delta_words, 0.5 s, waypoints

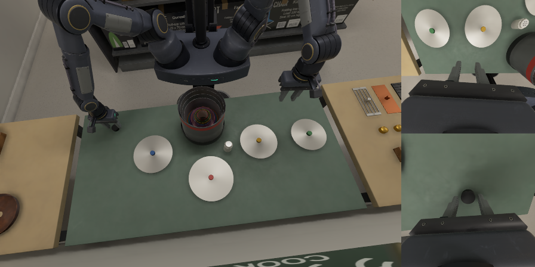R -461 803 398, 0 100 0, -100 0 -1, 47. L 299 594 399, 0 100 0, -100 0 -1, 33. Base. Camera 831, -4 92 40, 100 4 0

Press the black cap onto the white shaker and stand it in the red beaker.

R down 9 tipaway 0 L right 0 tipaway 0 B500500500
